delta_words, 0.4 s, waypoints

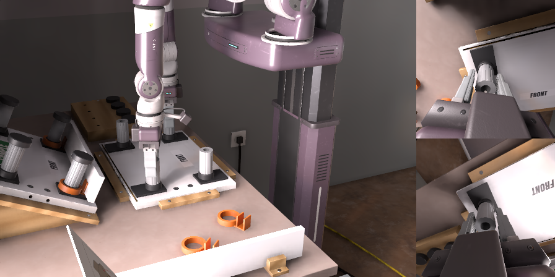R -119 589 1487, 3 100 2, 17 1 -98, 44. L -138 590 1161, 0 100 -1, 0 1 100, 44. Base. Camera 671, 0 40 92, 100 -1 0

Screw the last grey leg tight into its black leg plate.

R right 2 away 1 tipnear 1 cw 18 tipleft 1 close 19 L up 1 away 1 ccw 52 B500500500
